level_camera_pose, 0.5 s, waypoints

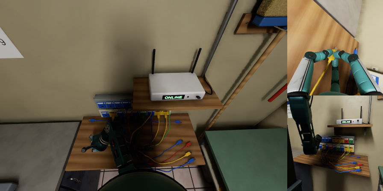R -306 741 315, -64 69 34, 10 -36 93, 8, tips 0 -16 152, 3 2 150, -15 9 151. Base. Camera 1678, 0 73 68, 100 0 0
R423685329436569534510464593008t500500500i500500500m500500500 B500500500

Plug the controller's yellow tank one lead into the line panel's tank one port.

R423684329436569534510464593000t500507497i499499499m507493496
